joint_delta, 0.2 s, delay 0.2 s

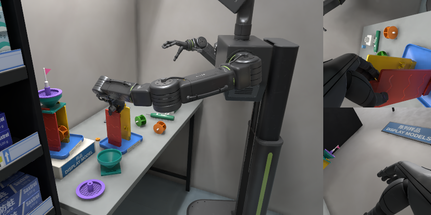R joints -34 35 66 136 109 -52 -32, 352 -373 357, 69 33 -65, 59 27 76, 81, tips 13 -10 103, 18 89 104, 3 90 105, -11 90 102, -24 88 86. L joints 80 30 -89 69 125 -63 -116, 589 57 177, 40 -31 -87, 66 75 4, 20, tips 12 -23 104, 18 -56 105, 3 -55 105, -10 -56 102, -23 -57 92. Torso joints 765. Base. Camera 325 1114 675, 4 -91 -40, -100 -5 1

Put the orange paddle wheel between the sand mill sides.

Rr500500500 L528550512576496487547500t500500500i500500500m500500500r500499500l500500500 B500500500
